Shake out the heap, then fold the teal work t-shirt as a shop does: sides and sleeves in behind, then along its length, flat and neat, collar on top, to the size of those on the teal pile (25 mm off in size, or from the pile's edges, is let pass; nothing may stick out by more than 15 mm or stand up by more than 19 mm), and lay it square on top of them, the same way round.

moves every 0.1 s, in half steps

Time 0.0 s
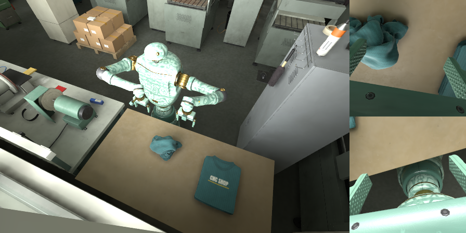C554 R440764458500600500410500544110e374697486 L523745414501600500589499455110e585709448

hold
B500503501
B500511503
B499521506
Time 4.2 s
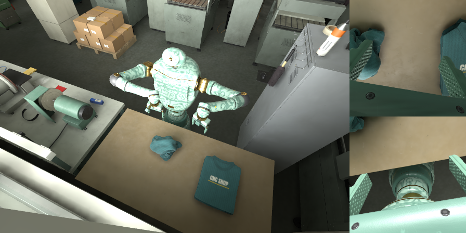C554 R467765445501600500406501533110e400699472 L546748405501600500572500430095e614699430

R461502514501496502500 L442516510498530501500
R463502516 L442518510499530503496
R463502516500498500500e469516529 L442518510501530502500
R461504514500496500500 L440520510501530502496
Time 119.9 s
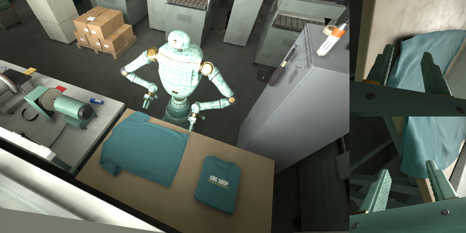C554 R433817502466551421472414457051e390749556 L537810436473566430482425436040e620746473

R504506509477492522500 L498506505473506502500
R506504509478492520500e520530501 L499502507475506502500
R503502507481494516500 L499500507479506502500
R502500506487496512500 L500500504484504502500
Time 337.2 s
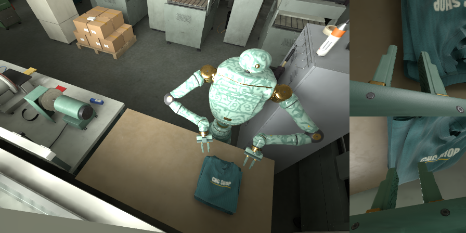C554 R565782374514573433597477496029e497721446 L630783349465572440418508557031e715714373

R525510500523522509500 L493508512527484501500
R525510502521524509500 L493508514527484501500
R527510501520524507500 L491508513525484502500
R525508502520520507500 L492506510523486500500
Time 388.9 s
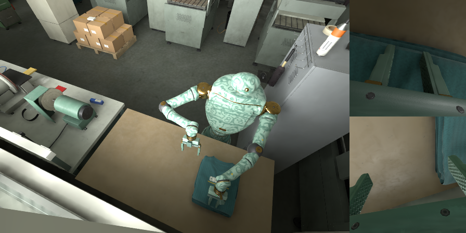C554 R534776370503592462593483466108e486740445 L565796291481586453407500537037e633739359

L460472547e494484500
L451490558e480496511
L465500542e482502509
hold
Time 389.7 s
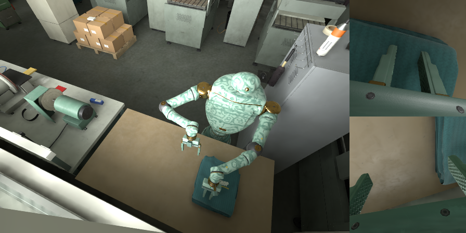C554 R534776370503592462593483466108e486739445 L556793301481586454407499537031e631737360

L491528513
L492534510
L499536504500500498500
L500526502500500498497
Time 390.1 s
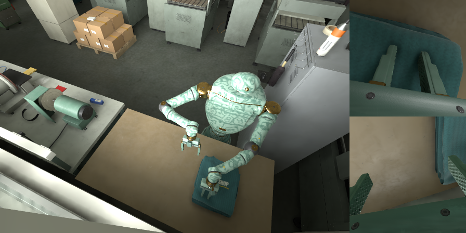C554 R534776370503592462593483466108e486739445 L554800303481587454407500537031e628741363

L500516502
hold
L502502501
L502486500
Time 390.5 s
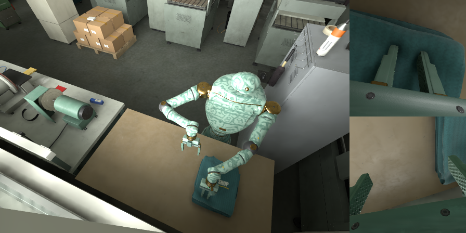C554 R534776370503592462593483466108e486739445 L554801303481586453407500537029e627741364

L502468501
L500458510502500500500
L500458523504500499497
L498472540508500498500
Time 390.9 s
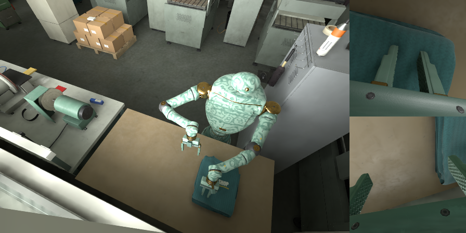C554 R534776370503592462593483466108e486739445 L554794305481587455407500537025e630738361

L498494550509500496500
L498514542507500496500
L500528525
L500534510502500500500
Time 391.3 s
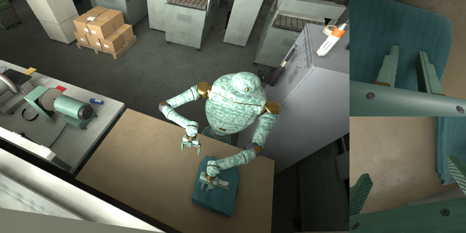C554 R534776370503592462593483466108e486739445 L554796313483590459407500537025e632740361

L500534502
L500526502
L500514502
L500508502
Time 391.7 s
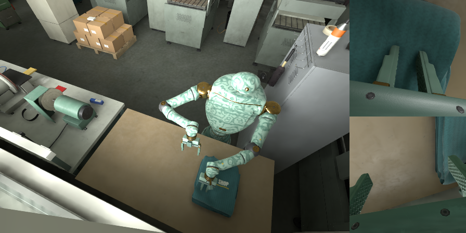C554 R534776370503592462593483466108e486739445 L554801314483590459407500537025e631742362

L500504502
L500488502
L500470502
L500460500e505474488
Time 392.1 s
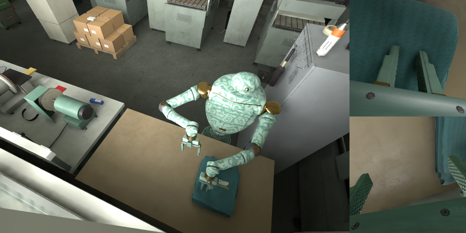C554 R534776370503592462593483466108e486740445 L554799314483590459407500537025e632741361

L500456500
L502462500
L500468500
L500480500
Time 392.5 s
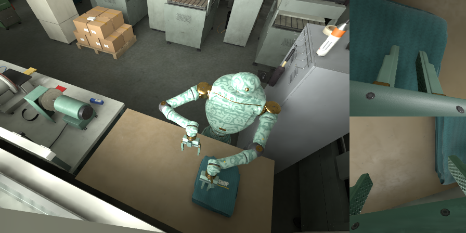C554 R534776370503592462593483466108e486740445 L554791314484590459407500537025e632737359

hold
hold
hold
L506496499500500500503
L511490495500500500512
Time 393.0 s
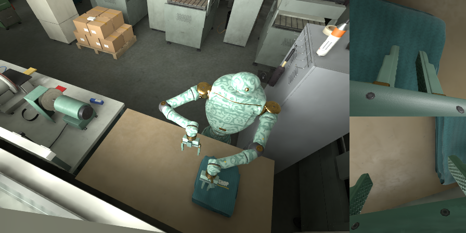C554 R534776370503592462593483466108e486740445 L554790313484590459407500537028e633736359

L522482488
L533478483498500500512
L542474479
L548472478498500500512
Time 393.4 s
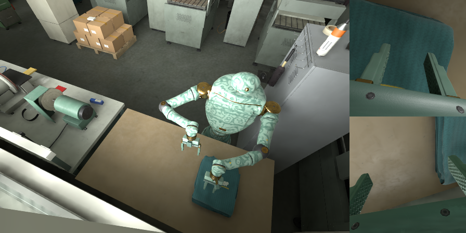C554 R534776370503592462593483466108e486740445 L560786311483589458407500537049e640735355

L548474480
L547480482
L530488488500500500500
hold
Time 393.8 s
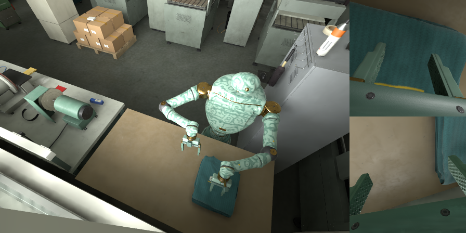C554 R534776370503592462593483466108e486740445 L570781306483589458407500537061e649733352

L500500500
hold
L504498501500500500509
L523492494
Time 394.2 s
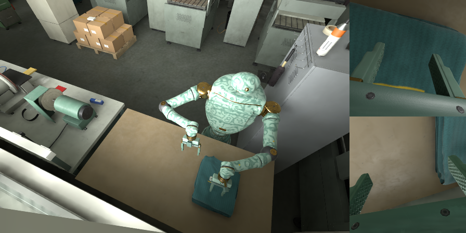C554 R534776370503592462593483466108e486740445 L570781306483589458407500537070e649733352

L546486486500500500510
L556486484
L556488486500500500507
L553490489
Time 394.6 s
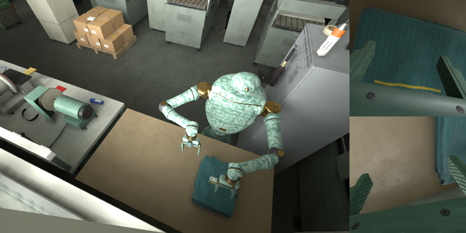C554 R534776370503592462593483466108e486740445 L580779303483589458407500537088e660733349

L545492491500500500503
L532496494
L520498497
hold
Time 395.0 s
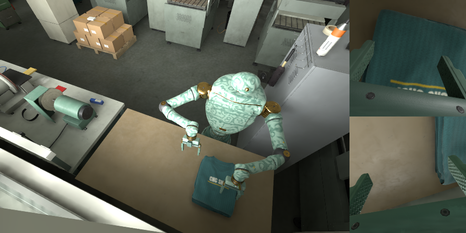C554 R534776370503592462593483466108e486740445 L588778301483589458407500537090e667733349

hold
hold
L507496502
R500496502 L514490507502500501504
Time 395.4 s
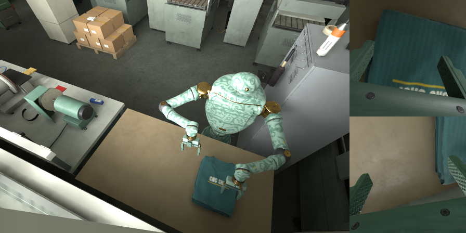C554 R534776370503592462593483466108e486740445 L590777301483589458407500537091e668733349

R499492504502500500500 L526484512
R497490505 L535478516504500501504
R497490505502500500500 L542474518504502501500e548480500
R497488505502500500500 L549470521507502502505
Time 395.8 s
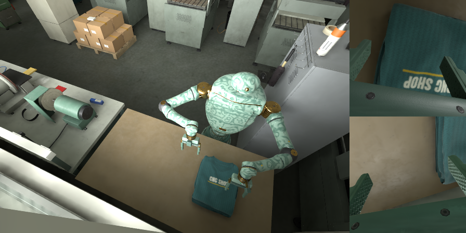C554 R534774371503593463592483466108e486738445 L598773305481590461408497538104e676730349

R498486507502500501500 L551472524507500502500
R498486507502500501500 L554474526506500500504
R497486505504500499500 L554476526506502500500
R497486505 L552478526509502502503
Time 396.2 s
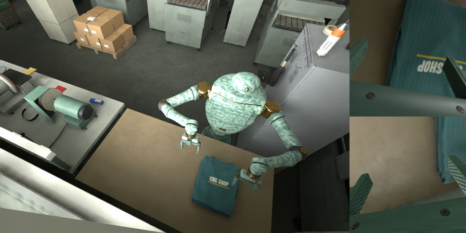C554 R533771372503594465592484465108e485736445 L609767310480592465408494538110e689727350

R497486505502500500500 L552480526509500502500
R498488507502500501500 L552482528508500500500
R496488507504500501500 L554484528508502500500
R495486505 L554486528509502502500
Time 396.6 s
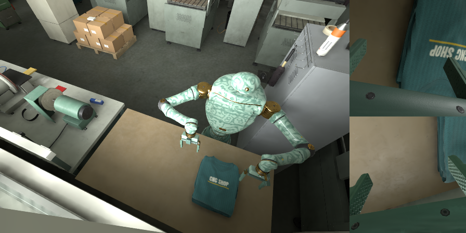C554 R532768373503594467593485465108e485734445 L621764316479593471408491539110e700724354

R497486505502500500500 L553488530509502502500
R498486507502500500500 L553488530508500500500
R498486507504500499500 L555488531508500500500
R497488505 L555490531508502500500
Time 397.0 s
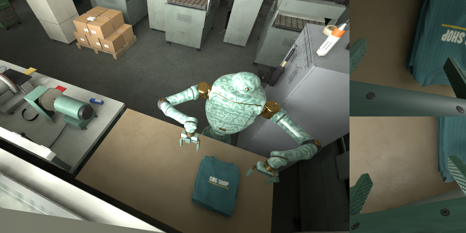C554 R531765374503595469592485465108e484731445 L633762323478595476408488538110e711723360

R497490505502500501500 L550492529508502500500
R497490505502500501500 L541494525508500500500
R499492502 L529496517506500500500
R499496502 L519498510
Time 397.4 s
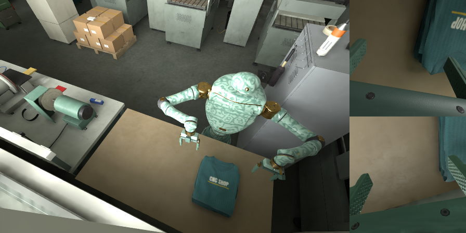C554 R531764375503595470593486465108e484730445 L641761327477595480409486538110e719722366

L510500506
hold
R500498500
hold
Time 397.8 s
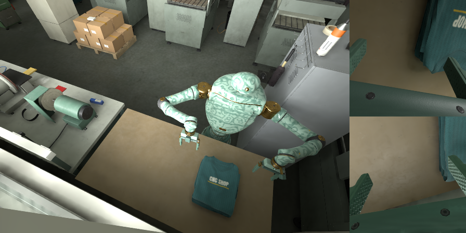C554 R531763375503595470593486465108e484730445 L642761328477595481409486538110e720722366

hold
hold
hold
hold
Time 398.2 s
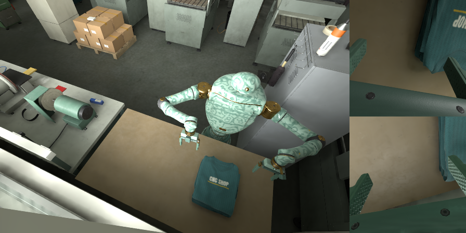C554 R531763375503595470593486465108e484730445 L642761328477595481409486538110e720722366

done
